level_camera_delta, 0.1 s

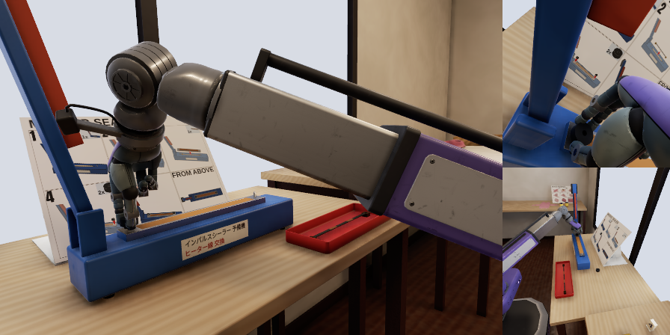R -197 138 486, 0 100 0, -51 0 86, 19, tips 15 30 121, 24 63 123, 6 65 122, -8 28 64, -17 31 56. Base. Camera 236, 0 13 99, 100 4 0

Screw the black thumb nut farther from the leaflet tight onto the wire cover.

R500500500501532500501t500499500i500501500m500501500r501500499l501500500 B500500500
